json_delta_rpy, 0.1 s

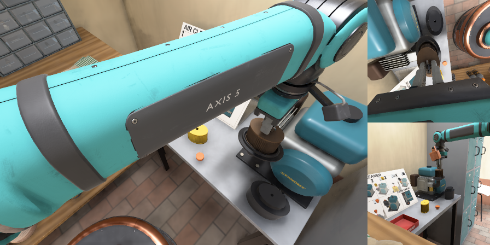R 635 -217 1001, 0 0 -100, -98 18 0, 14. Camera 336 -225 1363, 44 40 -80, 59 -81 -8

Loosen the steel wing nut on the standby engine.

{"arm": {"grip": 0.06}}
